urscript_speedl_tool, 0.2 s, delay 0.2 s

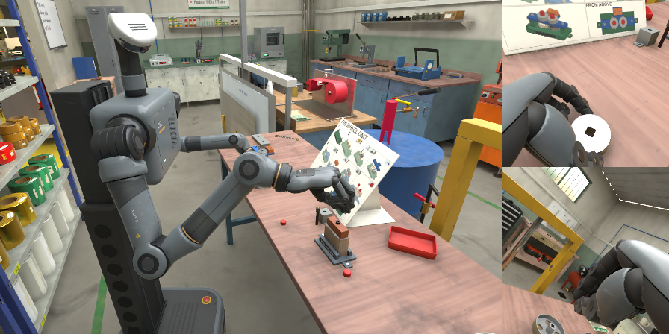R 195 368 542, 62 77 -15, 75 -64 -17, 0, tips 16 41 123, 24 52 125, 6 50 124, -13 41 61. L 23 650 1146, -8 78 -62, -100 -8 2, 27, tips 14 -16 123, 26 -75 125, 6 -44 71, -13 -40 63. Base. Camera 1485, -1 44 90, 100 3 0

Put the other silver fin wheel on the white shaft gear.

speedl(in_tool([0.000, 0.000, 0.000, 0.00, 0.00, 0.00]), a=5) # right
rq_move(255) # right
set_thumb([0.000, 0.000, 0.000]) # right
set_index([0.000, 0.000, 0.000]) # right
set_middle([0.000, 0.000, 0.000]) # right
set_ring([0.000, 0.000, 0.000]) # right
speedl(in_tool([0.026, 0.006, -0.034, 0.00, 0.00, 0.00]), a=5) # left
rq_move(220) # left
set_thumb([-0.003, 0.066, 0.023]) # left
set_index([0.005, -0.055, 0.028]) # left
set_middle([0.000, 0.000, -0.010]) # left
set_ring([0.000, -0.003, -0.007]) # left
set_base([0.000, 0.000, 0.00])
